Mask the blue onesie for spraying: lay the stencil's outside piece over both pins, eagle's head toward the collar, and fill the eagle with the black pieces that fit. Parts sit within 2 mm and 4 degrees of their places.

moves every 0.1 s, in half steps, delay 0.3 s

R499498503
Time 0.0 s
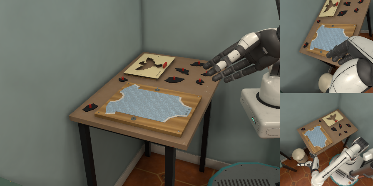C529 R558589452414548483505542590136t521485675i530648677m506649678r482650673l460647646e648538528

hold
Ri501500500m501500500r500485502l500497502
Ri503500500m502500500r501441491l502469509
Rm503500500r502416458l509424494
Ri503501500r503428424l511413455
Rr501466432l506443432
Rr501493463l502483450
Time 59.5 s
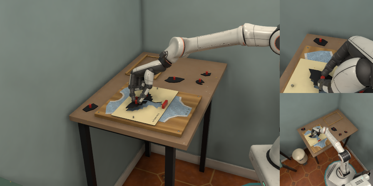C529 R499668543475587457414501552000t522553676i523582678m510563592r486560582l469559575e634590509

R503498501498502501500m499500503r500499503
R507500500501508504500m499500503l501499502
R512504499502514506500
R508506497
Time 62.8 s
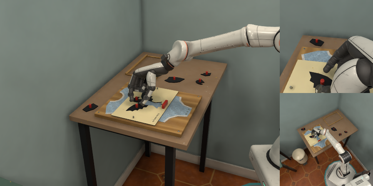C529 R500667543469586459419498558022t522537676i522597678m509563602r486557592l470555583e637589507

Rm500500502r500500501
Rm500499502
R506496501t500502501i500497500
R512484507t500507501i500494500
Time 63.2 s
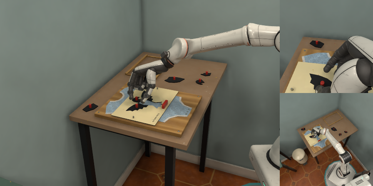C529 R499666543469586459418498558023t521536676i521598678m509562604r486557593l470555585e637589507

R521474517t500510500
R539476537502498499500t500506500i500494500
R559486552503498498500t500504500i500494500
R571492563503498498500t500503499i500495499m500500499r500500499l500500499
R572496565505498497500t500502500i500497500m500501500r499500500l501500500
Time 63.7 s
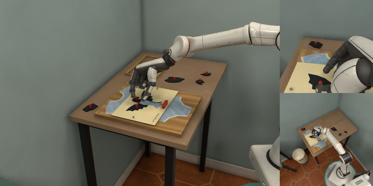C529 R502663545469586459419498558014t521541677i522593678m509561606r486557594l470555585e639588507

R573498566506498494500i500499500
R573498566507498493500r500500501
R574498568507498493500
R576498567507498493500
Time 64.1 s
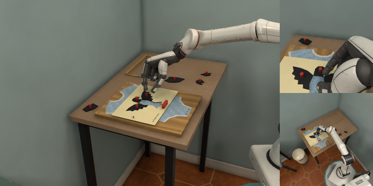C529 R518661561471588462418498557007t522546677i522587678m509562605r486557593l470555584e645587506

R574498568507498493500
R573498566507498493500
R573500566507498493500
R573500566507498493500
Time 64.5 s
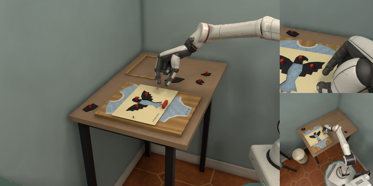C529 R532661574475590465417498556008t521546677i522587678m509562606r486557594l470555585e647587507

R573498566507496493500
R573498566508496494500
R573500566507498496500
R574500568506498494500
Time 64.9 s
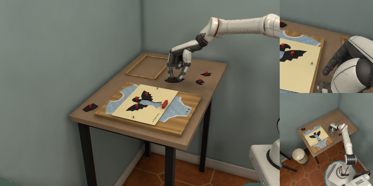C529 R550661591479593471416499555008t521546677i522587678m509562606r486557594l470555585e649587510

R573498566507498493500
R572498565507498493500
R572498565507498493500
R571500566508500494500
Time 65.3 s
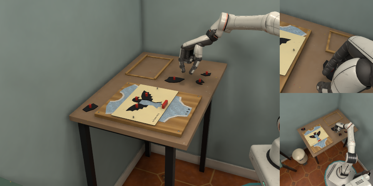C529 R567661607483595475415499553008t521546677i522587678m509562606r486557594l470555585e649588516

R572500565507500496500
R572502565504498495500
R563510559504498495500
R553518547503500498500
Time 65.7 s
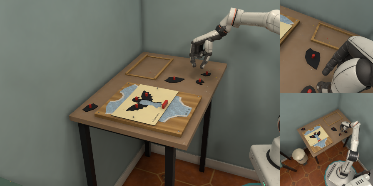C529 R583661622487597480415499553008t521546677i522587678m509562606r486557594l470555585e650590523

R532524527
R514522510
R503514501
hold
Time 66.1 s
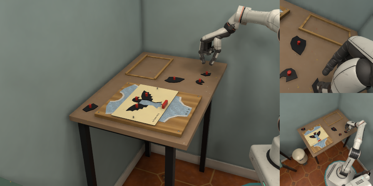C529 R595664633489598482415500552008t521546677i522587678m509562606r486557594l470555585e651593531

hold
R499498498
hold
hold
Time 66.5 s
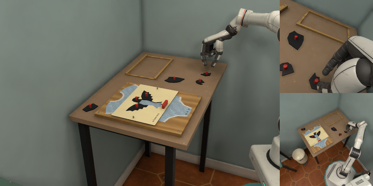C529 R597667635489598482415500552008t521546677i522587678m509562606r486557594l470555585e652594532

hold
R498498497
hold
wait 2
R498508497
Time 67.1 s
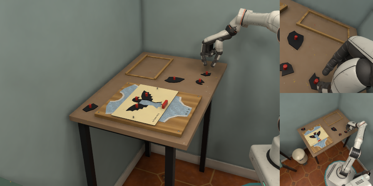C529 R597667635489598482415500552008t521546677i522587678m509562606r486557594l470555585e651594532

R496518493
R493528493
R491530494t500501500i500499500
R493532493t500505499i501495499m500500498r500500498l500500499
R496528493t500502500i500498500m499500500r500500499l499500500
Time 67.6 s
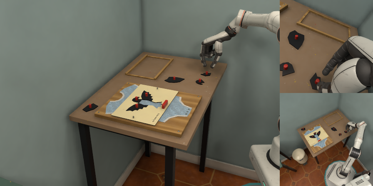C529 R596670634489598482415500552008t521546677i522587678m509562606r486557594l470555585e651594532

R498520497r499500500l500500501
R499512498r500500501l500500501
hold
R501502497
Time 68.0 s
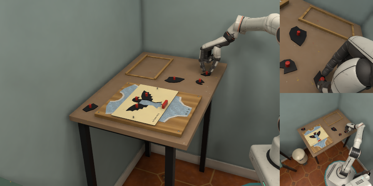C529 R595677633489598482415500552003t522549677i522584678m509562605r486557593l469555584e651594533

hold
Ri500501500
hold
R499500498
R499496498t500504499i500498500
Rt500506499i500496500
Rt500506500
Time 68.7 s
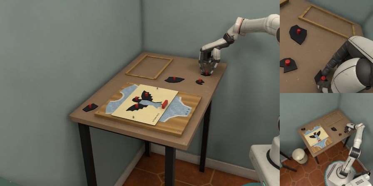C529 R595678634489598482415500552004t521548677i522585678m508562606r486557594l470555585e651594533

Ri500495500
Rt500501499i500497499m501499499r500500499l501500499
Rt500504498i501494498m501500495r500500496l501501496
hold
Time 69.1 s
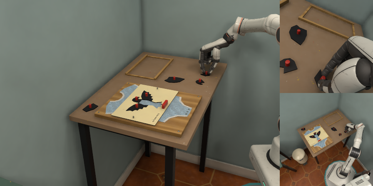C529 R595677634489598482415500552000t521552677i522582679m508562606r486557594l470555585e651594533

Rt501508498i501494498m500500495r500500496l501501496
Rm500500496r500500496l501501496
Rm500500496r500500496
Rt501506498m500500496r500501496l500500497
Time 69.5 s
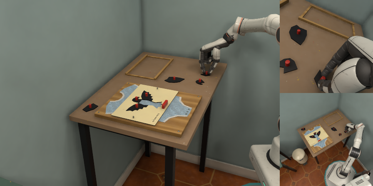C529 R595677634489598482415500552000t521551676i523581678m509562601r486557590l470556581e651594533

R499496498m500500496r500501496l500500497
R494484492m500500496l500501497
R489472483500502500500m500500496r499501497
R481454475500510500500
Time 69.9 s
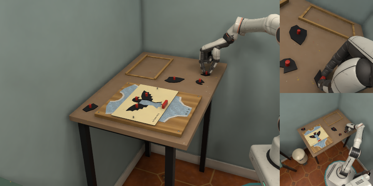C529 R595677634489598482415500552000t521552676i523581678m509563596r486557585l470557577e651594533

R476446468500520500500r499502498l500501499
R472446461502528499500
R467458457499534498500
R466472456499536498500
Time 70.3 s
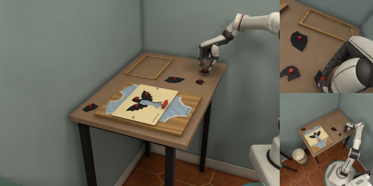C529 R591668629487598483419500559000t521552676i523581678m509563592r486558582l469558575e651591525

R464484454502536499500
R463492452502536499500
R463498452500538500500
R463500452500536500500
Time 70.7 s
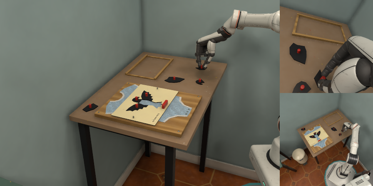C529 R583662620484598487438500578000t521552676i523581678m509563592r486560581l469559574e653587509

R464500454499536498500
R464498454499536498500
R464500457500536500500
R463500455500536500500
